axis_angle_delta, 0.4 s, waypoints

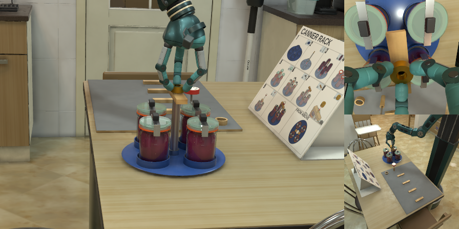R 318 -411 181, -5 6 -100, -68 73 8, 25, tips 0 -21 151, 18 11 151, -18 10 151. Base. Camera -172 -1592 509, 36 88 -30, 93 -36 5

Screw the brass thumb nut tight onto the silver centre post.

position: 0.1 0.0 0.2; rotation: -0.04 0.14 0.99 3.4; gripper: 1.3; thumb: 0.0 -0.1 0.0; index: 0.1 0.0 0.0; middle: -0.1 0.0 0.0
base: 0.0 0.0 0.0
